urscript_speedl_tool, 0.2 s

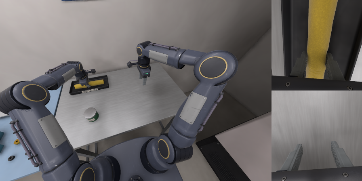R 48 448 466, 0 100 0, -30 0 95, 56. L -393 549 529, -8 96 28, 28 29 -92, 34. Base. Camera 579, 0 77 64, 100 0 0

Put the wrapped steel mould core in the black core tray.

speedl(in_tool([0.000, -0.002, -0.001, 0.00, 0.00, 0.00]), a=5) # right
rq_move(125) # right
speedl(in_tool([0.005, 0.027, 0.009, 0.01, -0.03, 0.01]), a=5) # left
rq_move(141) # left
set_base([0.000, 0.000, 0.00])
